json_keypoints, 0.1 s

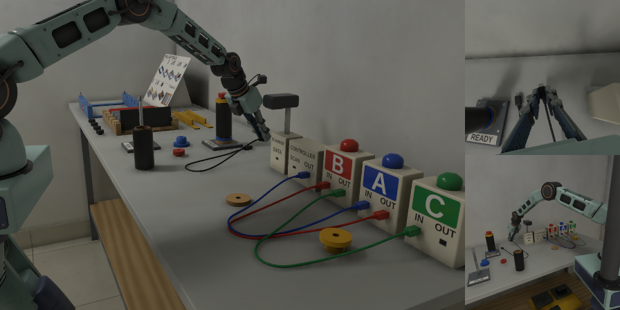R 672 487 923, 49 30 -82, 51 -86 0, 16. Base. Camera 330 -764 1244, 18 94 -29, 98 -19 0
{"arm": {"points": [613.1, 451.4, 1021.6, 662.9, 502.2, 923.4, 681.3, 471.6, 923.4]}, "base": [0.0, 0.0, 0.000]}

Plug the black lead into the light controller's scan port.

{"arm": {"points": [581.0, 439.8, 1061.1, 636.5, 480.5, 962.3, 646.0, 462.9, 962.4]}, "base": [-0.2, 0.0, 0.000]}
